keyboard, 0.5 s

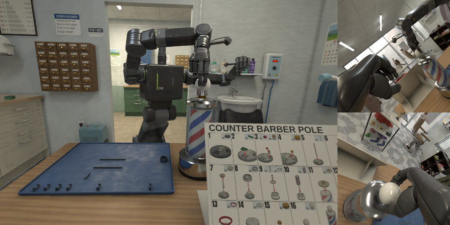R 132 22 651, -2 100 0, -22 -1 -98, 50, tips 15 13 124, 24 78 125, 7 77 125, -10 43 56, -22 42 51. L 388 -29 938, -24 71 -66, 36 69 62, 16, tips 15 -31 124, 21 -62 125, 4 -62 126, -12 -62 122, -28 -65 109. Base. Camera 397, 0 22 98, 100 -2 0

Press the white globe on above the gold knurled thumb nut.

R> f5 x15 thumb 2 13 -6 index -1 -7 -1 middle -1 -6 -3
